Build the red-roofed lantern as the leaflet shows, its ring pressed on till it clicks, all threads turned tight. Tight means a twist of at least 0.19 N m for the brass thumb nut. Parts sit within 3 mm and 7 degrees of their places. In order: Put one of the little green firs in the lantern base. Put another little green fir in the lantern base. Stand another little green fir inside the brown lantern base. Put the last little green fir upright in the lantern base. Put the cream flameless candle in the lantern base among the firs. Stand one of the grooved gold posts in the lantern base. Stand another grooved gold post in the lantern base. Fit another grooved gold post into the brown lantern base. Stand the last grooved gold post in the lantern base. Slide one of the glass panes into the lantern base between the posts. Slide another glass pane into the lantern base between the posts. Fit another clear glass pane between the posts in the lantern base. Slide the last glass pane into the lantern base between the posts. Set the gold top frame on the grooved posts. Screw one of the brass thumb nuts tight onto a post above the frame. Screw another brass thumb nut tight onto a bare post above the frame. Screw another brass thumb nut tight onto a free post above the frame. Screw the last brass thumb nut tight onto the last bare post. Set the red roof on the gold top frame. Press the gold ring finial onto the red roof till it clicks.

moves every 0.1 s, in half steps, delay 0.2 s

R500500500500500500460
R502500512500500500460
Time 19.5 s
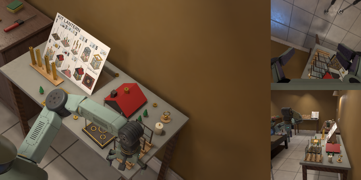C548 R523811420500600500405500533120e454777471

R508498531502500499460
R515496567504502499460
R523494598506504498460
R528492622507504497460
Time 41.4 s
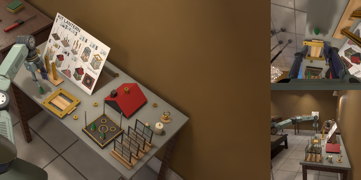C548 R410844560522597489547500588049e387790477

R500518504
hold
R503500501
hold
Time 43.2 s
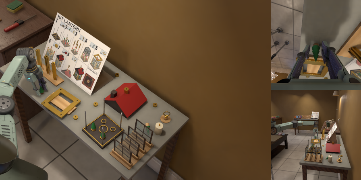C548 R407866563522597489544500590037e389803479

hold
hold
hold
hold
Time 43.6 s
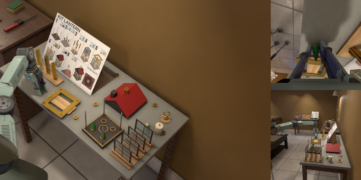C548 R407866563522597489544500590024e389803479

R502480499
R507460497
R528440485500498500500
R551432470500496500500
R570422458500496500500
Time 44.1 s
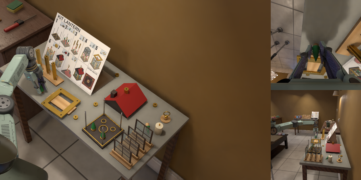C548 R408862563522597489544500590024e389801479

R583410453500496500500
R588408451499494498500
R588410451499494498500
R589410448499494498500
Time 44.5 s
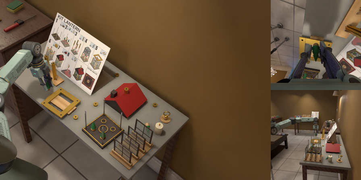C548 R421847555521597490541500591024e382789474

R593412447
R598426443497494499500e517464494
R605442440497494499500e517490504
R611462438499492498500e520502512
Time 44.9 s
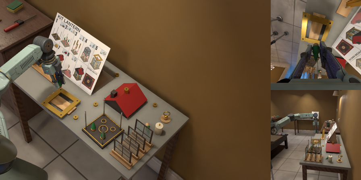C548 R439828544522597492537499593024e382777471

R615478436500494500500e526500511
R616492434498494501500e532512517
R618496433499494498500e539506517
R618502433499492498500e546496514
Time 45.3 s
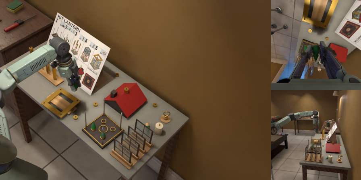C548 R462819531522597492533500594024e387775472

R620500432499492498500e554500518
R618506433500492500500e561514524
R612516435499494498500e562514521
R595540446499496498500e553514516
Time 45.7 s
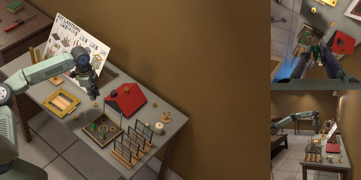C548 R486819518523597493528500596024e396776475

R568566461499496498500e535522514
R541600478e517542517
R519622488e502550516
R503620497e494542511
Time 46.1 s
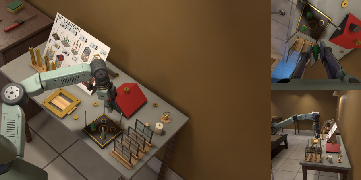C548 R505826506523597494524500597024e407779479

R500604500e497530508
R498576501e496526506
R498548501e498522505
R498520501
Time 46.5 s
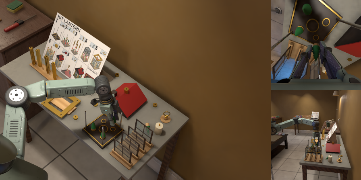C548 R508850505524597494524500597024e407788481

hold
R500500500
hold
hold
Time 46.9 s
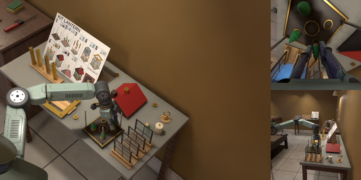C548 R508856505524597494524500597024e407791482

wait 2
R498514501501498502500
R498528501499498503500
R500530500
R501522502
hold
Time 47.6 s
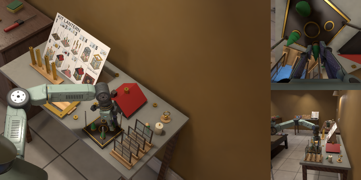C548 R508860505523597494523501597024e407791482

hold
R500500500
hold
R500500500500500500511
hold
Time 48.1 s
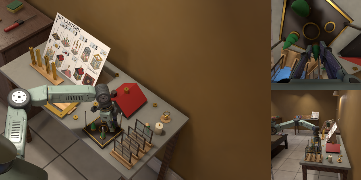C548 R508862505523597494523501597024e408793482

hold
hold
hold
hold
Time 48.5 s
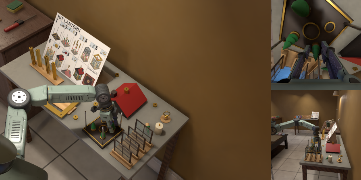C548 R508862505523597494523501597035e408793482

R500480500
R500456500
R500418500
R498390501
R500372500
R500374500
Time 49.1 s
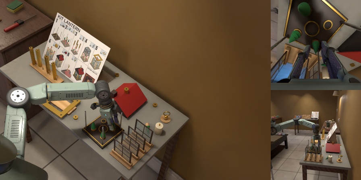C548 R508854505523597494523501597035e408789482

R502390499500502500500
R502412499501508502500
R507440495503522503500
R515460488506536504500
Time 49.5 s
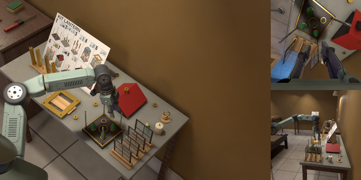C548 R508828505523597494523501597035e409777478

R520476484509552507500e540504504
R523484482509564507500e547508505
R523494482507568508500
R523498482507570508500
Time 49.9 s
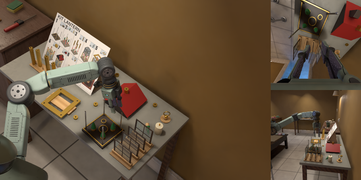C548 R510818503518598493546498589035e415774477

R525500482505570507500
R525500482503570507500
R525502482502572506500
R524502480500572506500
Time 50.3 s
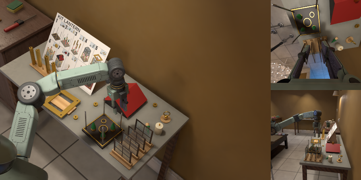C548 R515817499509599491583498556035e425776478

R524502480498570505500
R524504480498570505500
R523506482495570504500
R523508482493570505500
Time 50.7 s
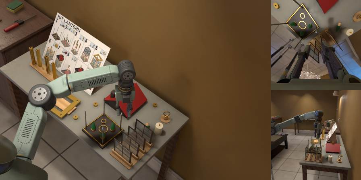C548 R520817495499599488600502509035e436778477

R525508482491570504500
R525510482491570504500
R521510483491562504500e545502483
R518510485490554502500e537496484
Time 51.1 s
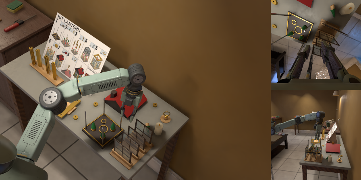C548 R525819491490599486591504460035e447780475

R513506491492538501500
R509504495496524500500
R503502497498512501500
hold
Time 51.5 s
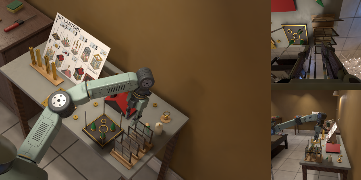C548 R529821488483597485570501428035e455781472

R500500500
hold
hold
B503503498
B510509495
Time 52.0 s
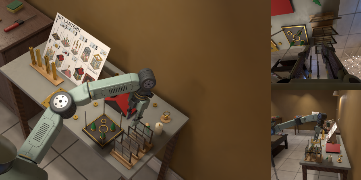C548 R529821488481597485566501425035e456781472

B517515491
B525521488
B531527484
B536532481
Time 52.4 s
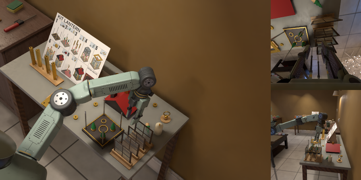C548 R529821491481597485564501423035e456781475

B540536479
B545539477
B548541476
B550542475
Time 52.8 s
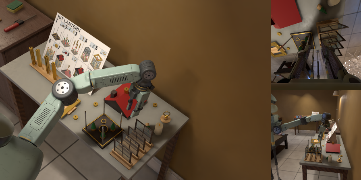C548 R530821503480597486560501420035e456781490

B549542475
B548542475
B546540476
B544537478
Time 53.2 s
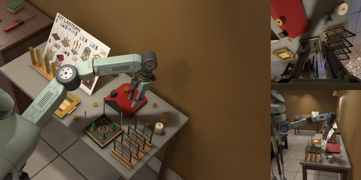C548 R532821518479597488554501416035e457781510

B540534480
B534530482
B528525485
B522519488
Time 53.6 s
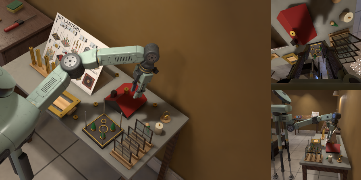C548 R534821532479597489549501413035e459781529

B515513492
B508507496
hold
hold
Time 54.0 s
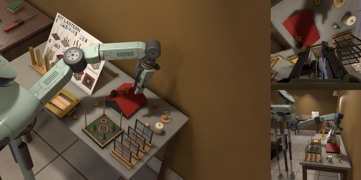C548 R536821537478597489546501411035e461781538

hold
hold
R500502500500502500514
R502506495497510499500
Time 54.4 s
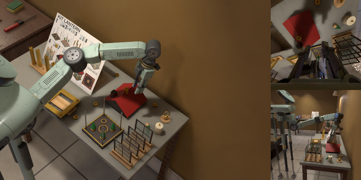C548 R536821537478597490546501411035e461781539

R507512491494520496500
R514522482491538493500e504504499
R520532475486554491500e507504495
R523536470485562489500
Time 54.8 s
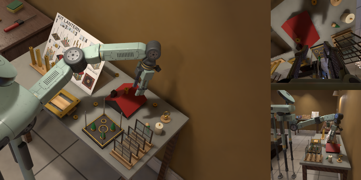C548 R537823536479597489537498407049e461782539

R523538470485564489500
R523540470485566489500
R525540469484566487500
R523538472484564487500
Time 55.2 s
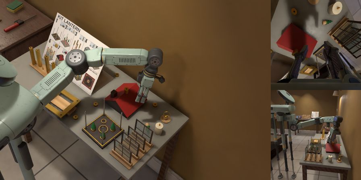C548 R541830530481597488493486401049e463784539

R523540470484566487500
R523540470486566486500
R523540470487566484500
R525538469487568484500
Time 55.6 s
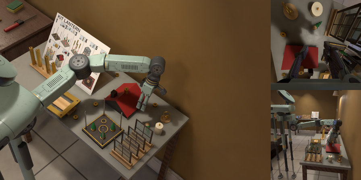C548 R546838524483597485448478417049e466791538

R523538470488566485500
R523538470488564485500
R522538472490560485500
R517532476491550487500
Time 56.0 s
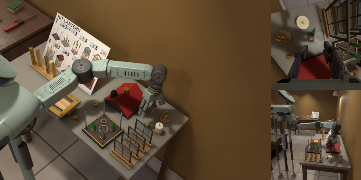C548 R551846518486598483414480453049e469797537

R512530482494538490500
R507528491496522495500
R503526497
R502516499
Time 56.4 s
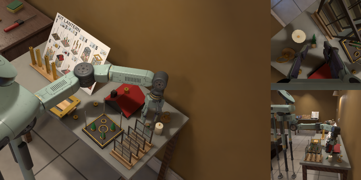C548 R554853513489598482402486484049e471802535

R500508500
hold
hold
hold
hold
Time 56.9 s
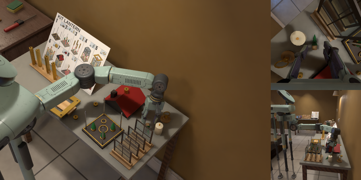C548 R554856513489598481402486486049e472804535

hold
R500516500499502498488
R498534501499504498500
R498548501
R500546500
R500536500
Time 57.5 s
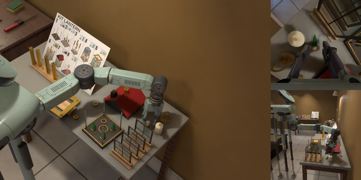C548 R554860513489598481402487487038e471805536

R500522500
hold
R500504500
hold
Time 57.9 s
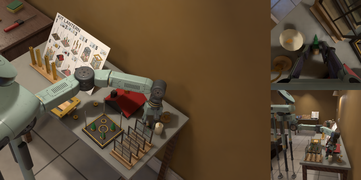C548 R554867513489598481402487488037e471809536

R500500500500500500484
hold
hold
hold
hold
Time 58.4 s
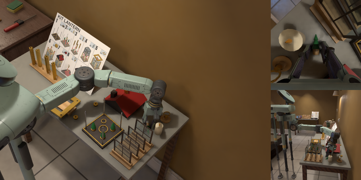C548 R554867513489598481402487488030e471809536

hold
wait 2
R500480500
R500460504
R493434522
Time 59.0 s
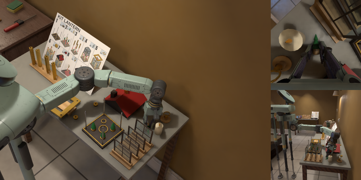C548 R554867513489598481402487487023e471809536

R488420541500498500500
R483406560500494500500
R480396570500494500500
R476392576500494500500
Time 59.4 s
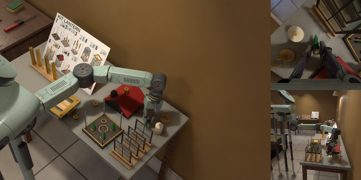C548 R553856517489598481402487487023e470803537

R472398573500494500500e478436504
R456406575503492501500e462432513
R436418572503490501500
R410444562500486500500
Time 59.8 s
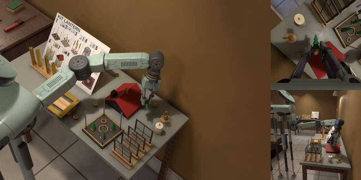C548 R548834532491598481402487483023e465792539

R390468553500484500500
R378486545501484502500
R373496538501486502500
R374500534500486500500
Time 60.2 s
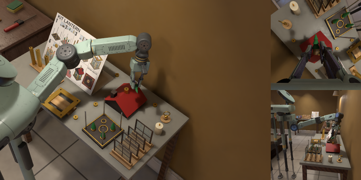C548 R531821545493598481404488473023e448784549

R370502535498484501500
R370502535498484501500
R372502534499484503500e368488504
R374500534499484503500e369474488
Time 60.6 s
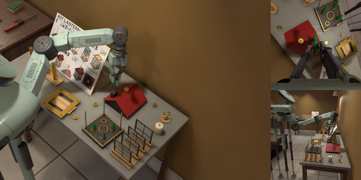C548 R505821553495598481408488463023e421783558

R370500535499484503500e371480481
R371500537498484501500
R371502537500484500500
R373502536500484500500
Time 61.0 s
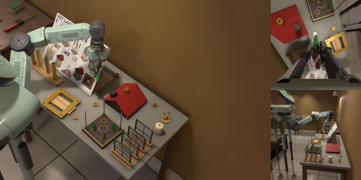C548 R479821560497598481413488453023e394780557

R372500534498484501500
R371500537498484501500e400488446
R373500536499484503500e407476437
R371500537501484502500e416488438
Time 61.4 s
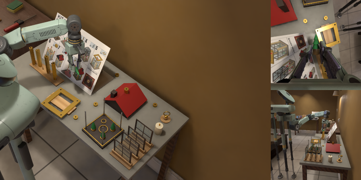C548 R452821568500598480419488443023e370783551

R372502534498484501500e425508445
R374502536498486501500e436502445
R374506536499486503500e445484440
R379522536501484502500e451492446
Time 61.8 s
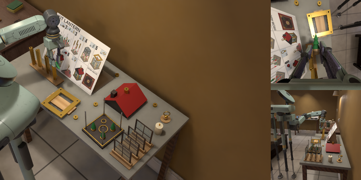C548 R426821575502598480426488434023e352781538

R383544536500484500500
R402574534500488500500
R418596532499490503500e471534479
R434610528499492503500e482522486
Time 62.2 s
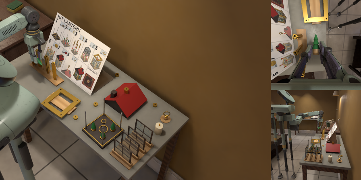C548 R401825583505598480433488427023e341781528

R443612524501492502500e484532491
R452606521500494500500e486544497
R462592519500496500500e489544500
R478566511503498501500e494532502
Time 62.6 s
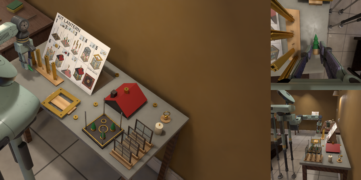C548 R386847589505598479438486423023e336789525

R493542505503498501500
R500518500
R500506500
hold
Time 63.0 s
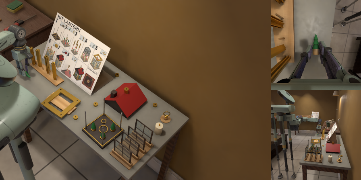C548 R381861591506598479440487421023e334796525

hold
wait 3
R500508500
R501516502
R501520502
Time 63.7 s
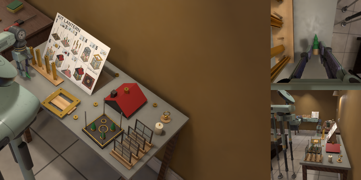C548 R381862591506598479440487421023e334796525

R501516502
R502510499
hold
R500500500
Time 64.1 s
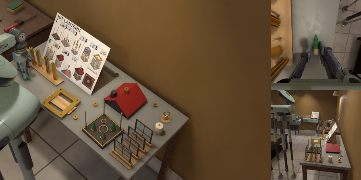C548 R381866591506598479440487421023e334798525

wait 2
R500502500
R500504500
R500506500
R500506500
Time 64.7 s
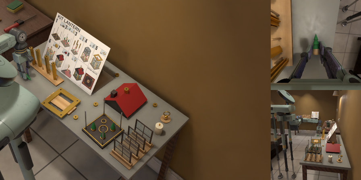C548 R381866591506598479440487421023e334798525

hold
R500502500
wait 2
R500502500500500500517
hold
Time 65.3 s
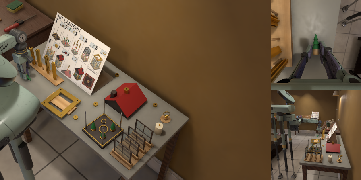C548 R381867591506598479440487421023e334799525

hold
hold
hold
hold
